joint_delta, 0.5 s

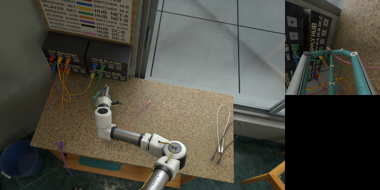R joints 70 34 -100 107 12 -62 -70, 706 -18 186, 77 16 -61, -63 27 -73, 5, tips 0 -13 199, 7 1 199, -7 1 199. Torso joints 449. Base. Camera 99 -202 1419, 45 -3 -89, 11 -99 8

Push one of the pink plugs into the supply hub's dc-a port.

R514485510437536548472497t500499500i488499496m512499496 B500500500
